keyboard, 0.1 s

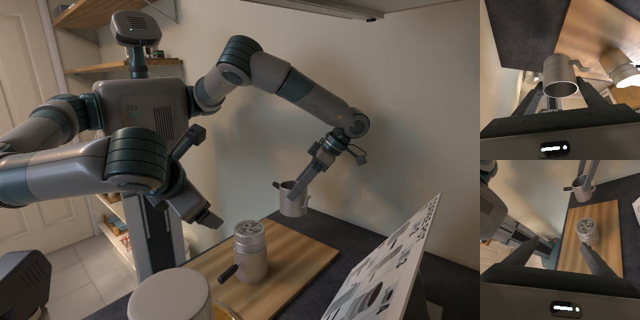R -100 267 529, 14 64 76, 64 53 -56, 108. L 150 356 767, -56 81 15, -33 -5 -94, 84. Camera 509, -2 31 95, 100 5 0

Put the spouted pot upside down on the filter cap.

R> d7 r6 w9 i4 L> r15 s1 x10
